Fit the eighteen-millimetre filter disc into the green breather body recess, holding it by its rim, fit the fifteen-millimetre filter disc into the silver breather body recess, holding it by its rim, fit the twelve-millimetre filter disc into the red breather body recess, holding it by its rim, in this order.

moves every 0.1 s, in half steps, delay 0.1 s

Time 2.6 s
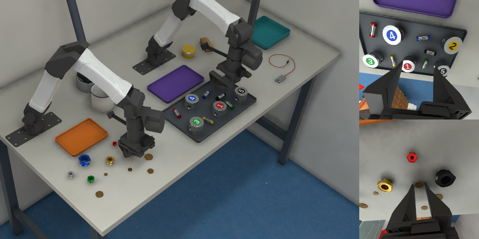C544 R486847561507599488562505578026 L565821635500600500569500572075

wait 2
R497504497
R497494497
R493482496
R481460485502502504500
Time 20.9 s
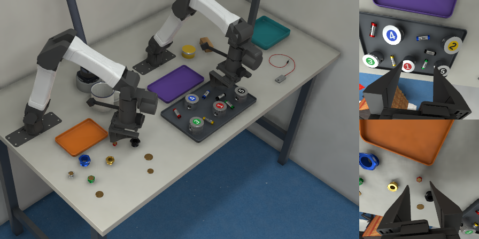C544 R472835571497600497519504598050 L565821635500600500569500572075

R462418508
R468438505
R480466503
R492484503500500500500
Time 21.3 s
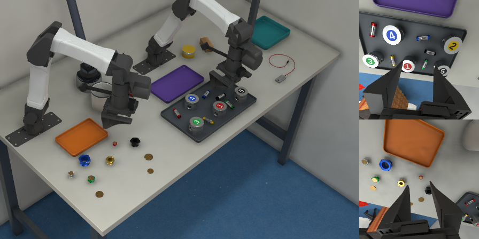C544 R466821572497600497519504598050 L565821635500600500569500572075

hold
hold
hold
hold
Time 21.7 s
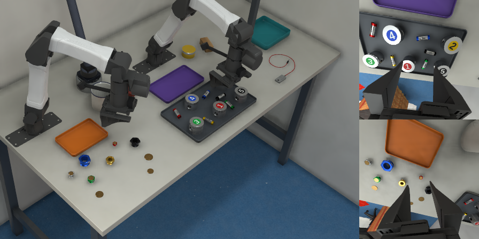C544 R465820573497600497519504598050 L565821635500600500569500572075

hold
hold
hold
hold
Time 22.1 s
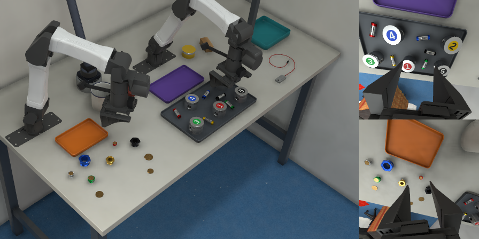C544 R465820573497600497519504598050 L565821635500600500569500572075

hold
hold
hold
hold
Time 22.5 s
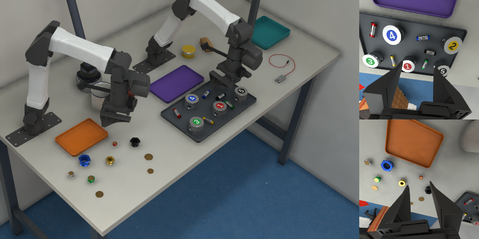C544 R465820573497600497519504598050 L565821635500600500569500572075

done
